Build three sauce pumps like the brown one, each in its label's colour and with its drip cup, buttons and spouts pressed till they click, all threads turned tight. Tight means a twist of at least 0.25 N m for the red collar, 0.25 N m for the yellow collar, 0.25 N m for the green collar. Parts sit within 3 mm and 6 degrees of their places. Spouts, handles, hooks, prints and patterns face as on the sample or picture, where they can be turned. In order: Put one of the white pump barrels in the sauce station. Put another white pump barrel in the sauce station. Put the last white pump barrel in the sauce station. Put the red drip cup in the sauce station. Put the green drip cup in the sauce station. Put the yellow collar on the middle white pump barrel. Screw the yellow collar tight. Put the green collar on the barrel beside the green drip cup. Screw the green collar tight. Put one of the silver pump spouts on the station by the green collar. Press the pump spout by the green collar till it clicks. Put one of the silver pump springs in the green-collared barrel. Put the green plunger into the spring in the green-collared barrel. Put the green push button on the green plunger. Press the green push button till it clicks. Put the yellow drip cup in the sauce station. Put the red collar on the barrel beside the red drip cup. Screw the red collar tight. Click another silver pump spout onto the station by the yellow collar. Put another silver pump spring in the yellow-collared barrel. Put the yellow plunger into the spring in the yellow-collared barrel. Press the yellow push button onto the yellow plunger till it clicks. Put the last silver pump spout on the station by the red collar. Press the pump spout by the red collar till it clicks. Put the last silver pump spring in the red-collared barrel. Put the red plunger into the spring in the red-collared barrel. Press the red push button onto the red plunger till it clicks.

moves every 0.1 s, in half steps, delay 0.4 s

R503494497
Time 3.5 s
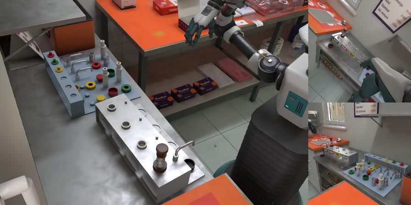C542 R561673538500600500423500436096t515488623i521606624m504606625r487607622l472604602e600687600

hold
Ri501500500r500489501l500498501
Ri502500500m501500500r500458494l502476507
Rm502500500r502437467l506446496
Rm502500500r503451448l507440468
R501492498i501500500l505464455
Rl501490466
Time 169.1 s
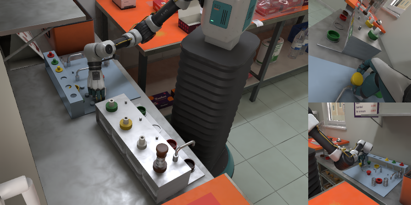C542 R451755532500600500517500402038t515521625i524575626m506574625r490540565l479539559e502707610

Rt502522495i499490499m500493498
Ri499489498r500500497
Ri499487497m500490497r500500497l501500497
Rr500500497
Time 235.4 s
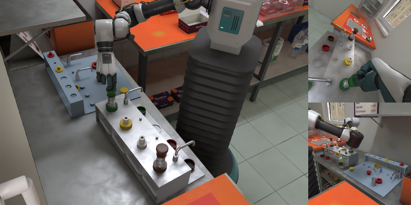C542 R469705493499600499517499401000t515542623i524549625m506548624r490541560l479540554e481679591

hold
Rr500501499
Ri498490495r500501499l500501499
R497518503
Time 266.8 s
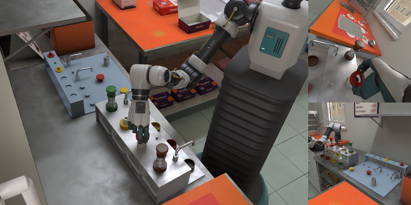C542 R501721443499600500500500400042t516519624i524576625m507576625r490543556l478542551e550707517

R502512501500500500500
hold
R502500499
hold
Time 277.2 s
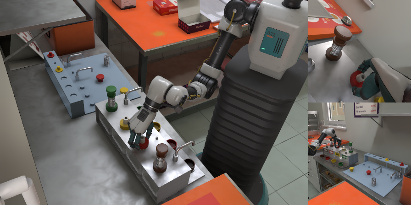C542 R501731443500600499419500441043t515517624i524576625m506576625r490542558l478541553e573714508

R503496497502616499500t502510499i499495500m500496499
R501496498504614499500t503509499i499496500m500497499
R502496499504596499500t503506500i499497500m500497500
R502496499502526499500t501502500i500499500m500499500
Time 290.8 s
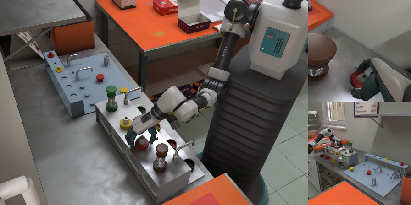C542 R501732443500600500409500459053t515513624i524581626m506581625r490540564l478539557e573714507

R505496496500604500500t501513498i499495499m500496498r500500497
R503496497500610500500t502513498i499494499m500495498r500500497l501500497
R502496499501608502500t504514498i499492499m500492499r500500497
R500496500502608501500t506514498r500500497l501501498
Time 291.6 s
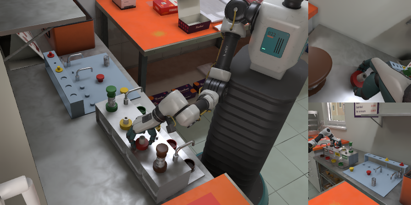C542 R501732443500600500401500515042t509519624i524575625m507576625r490540562l479540556e576707495

hold
Rl500501498
R502496491t505527493i499485497m500488497r499502500l500501499
R501496487t507542484i498477494m500481493l500501500
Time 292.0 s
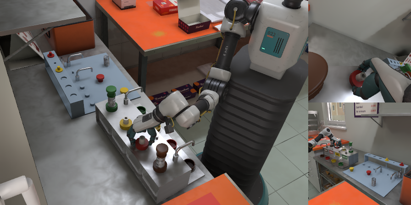C542 R501732444501600499400501503042t516518624i524576625m506574625r490540559l479540553e577710499

Rt508545482i498476493m500479492r499502500
R501494487t509546481i498475493m500478492r500501499
R501494487501514502500l500500499
R501494487501534502500
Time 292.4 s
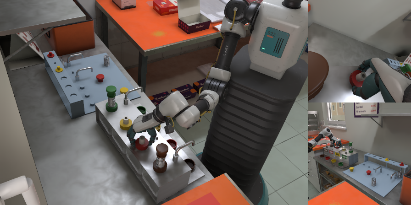C542 R501732443501600500400501504041t514519624i523576625m506574625r490542557l478541551e577709499

R501496489498548501500
R502496491498552501500t514544482
R502494491500554500500t518542484i496478494m498478492
R502494493500554500500t521539486i496480495m498479492
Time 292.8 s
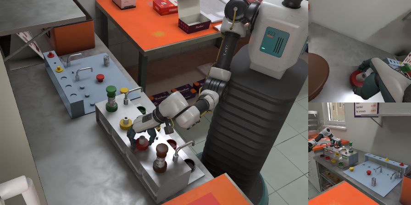C542 R501732443500600501401500510040t512519624i524575625m506574625r490543556l478542551e576708496

R503494495500540500500t524537488i496482496m498479493
R503494495500522500500t527534489i496483496m498480494
R503494495t528532490i495484496m498482494
Rt526530491i495485496m499483494
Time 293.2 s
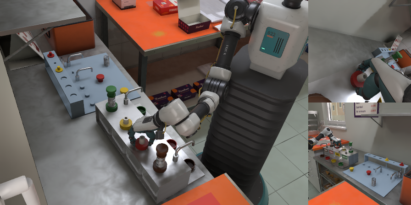C542 R501732442500600500410500543039t503521623i525573625m507576625r490543556l478541551e574702490

Rt522530491
R504494499500508500500t517540485i496480494m500478492
R504494499498518501500t517545480i496476493m500474490
R504494499500524500500t517546480
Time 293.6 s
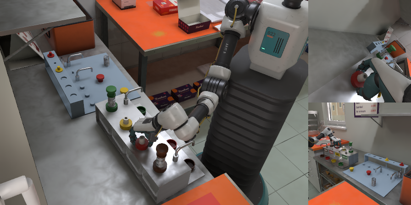C542 R501732442500600500415500553040t511520624i525573625m505576625r490543556l478541551e573700489

hold
R504494501500512500500t518545480
R504494501t519544481
Rt519542483i494478494m499475491
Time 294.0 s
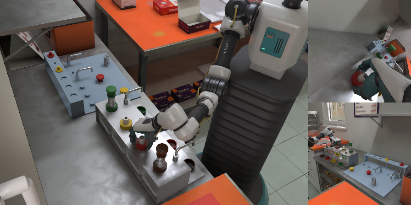C542 R501732442500600500418500557040t513520624i526573625m505577625r490543556l478541551e572699488

Rt516538486i495480494m499478492
R504494501500498500500t509518496i497491498m500490497
R507492502502484499500t493498500i501501500m501500500
R507490504500482500500t490495500i502503500m501503500
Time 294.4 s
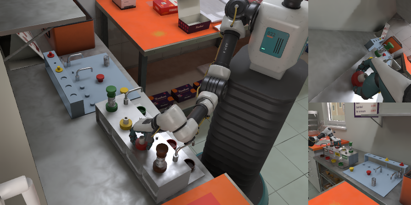C542 R501732442500600500420500560040t512520624i526573625m506577625r490543556l478541551e572699488

Rt491494500i501505500m501504500
Rt496486499i500512500m501512500r500499502l500499501
Rt500489500i498513500r500500504l501498505
Rt502494500i498506500m501504500r500499504l500499504
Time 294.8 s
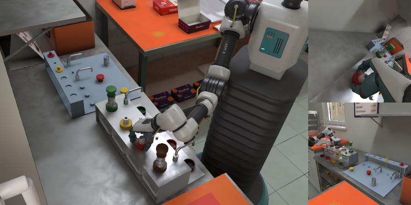C542 R501732442500600500416500554041t519520624i526574625m505579626r490543556l478541551e573701489

R502498499t502500500i498499500m500496499l500499503
Rr500497504l500500502
R504480501t501501500m500497500r500498504
R502456501r500499504l501500502
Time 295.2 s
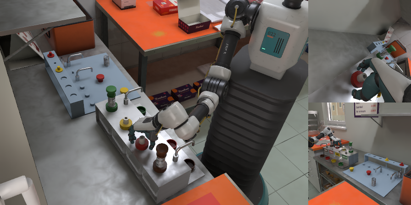C542 R501731442500600499415500552066t513507624i525587625m506590626r490542559l478540554e573701489

R498428509501488502500t500501500
R493410521499474502500l500500502
R484408538499466502500l500500502
R473412551499462502500r500500501
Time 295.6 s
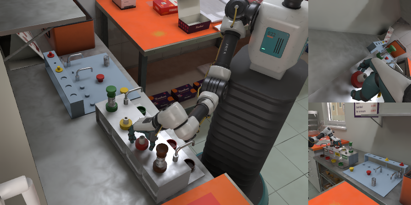C542 R501729442500600500415500553062t515508624i524585626m506585625r490540564l478540557e572700489

R463420559501462502500
R459424560501460502500
R456432565501460502500
R456440573502460501500
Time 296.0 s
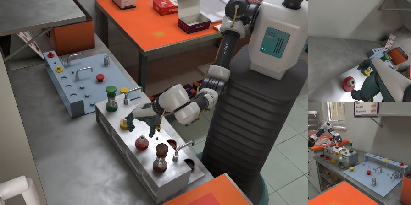C542 R498713447499600499407500537061t515508624i524585626m506585625r490540566l478539559e570701492

R459452576503462503500
R466462572504462505500
R476468567504462505500
R482472561505462505500
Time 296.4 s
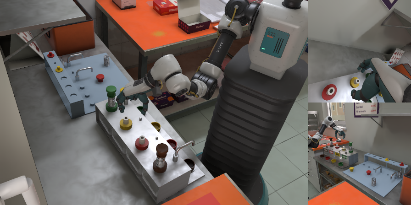C542 R487697462498600498400498506061t515508624i524585626m506585625r490540566l478539560e556702501

R485476556505462505500
R486480552505462503500
R488484545503462503500
R490490538502462501500
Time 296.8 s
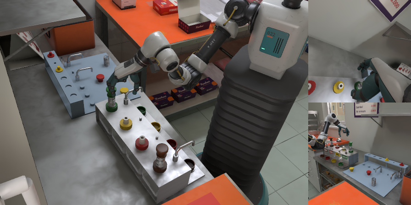C542 R481691474495600500402496482061t515508624i524585626m506585625r490540566l478539560e543702520

R496498528502466501500
R501500516502474499500
R504500505500486500500
R502498499500494500500
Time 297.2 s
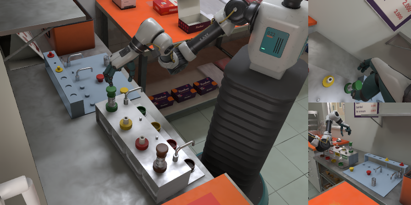C542 R478688484492600502410494456061t515508624i524585626m506585625r490540566l478539560e532696546

hold
hold
hold
hold
